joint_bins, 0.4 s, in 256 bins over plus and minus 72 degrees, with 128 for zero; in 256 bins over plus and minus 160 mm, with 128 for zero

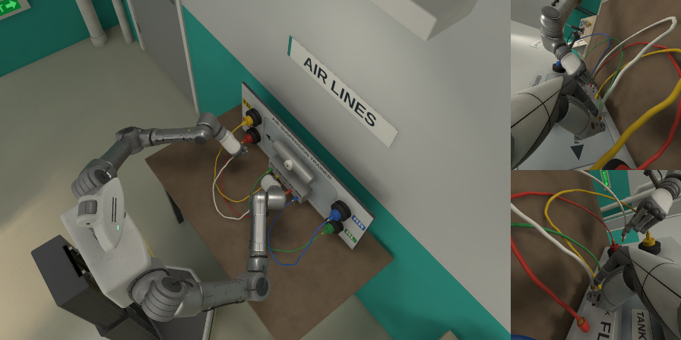R joints 42 21 -40 90 47 -55 -54, 732 -1 880, 58 4 -81, -5 100 1, 3, tips 16 36 133, 17 60 137, 7 49 67, -11 47 59. L joints 35 46 -31 106 70 -57 -62, 700 201 941, 58 -5 -81, 5 100 -2, 3, tips 16 -35 135, 17 -60 137, 7 -49 67, -11 -47 59. Torso joints 760. Base. Camera 131 -603 2493, 31 39 -87, 80 -61 1

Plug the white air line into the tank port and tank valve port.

128 128 128 128 128 128 128 0 128 128 128 128 127 128 128 128 129 128 127 129 128 128 128 128 128 128 128 0 128 128 128 128 128 128 128 128 129 128 128 129 128 128 128 128
